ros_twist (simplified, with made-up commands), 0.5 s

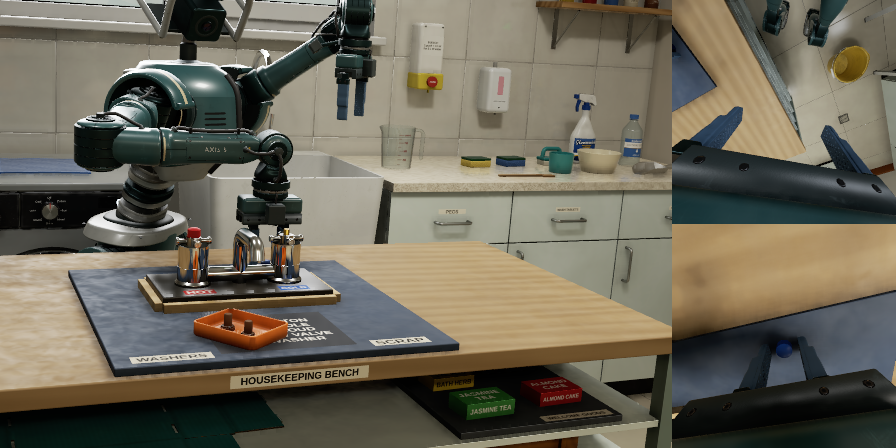R 381 -363 25, -1 0 -100, 77 64 -1, 38. L 417 -9 277, 0 0 -100, 0 100 0, 110. Base. Camera 1015 -1974 458, -29 93 -20, 95 31 6

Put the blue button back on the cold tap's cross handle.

right_twist: {linear: {x: 0.000, y: 0.000, z: 0.000}, angular: {x: 0.00, y: 0.00, z: 0.00}}
right_gripper: {position: 0.000}
left_twist: {linear: {x: 0.000, y: 0.000, z: 0.000}, angular: {x: 0.00, y: 0.00, z: 0.00}}
left_gripper: {position: 0.110}
cmd_vel: {linear: {x: 0.000, y: 0.000}, angular: {z: 0.000}}
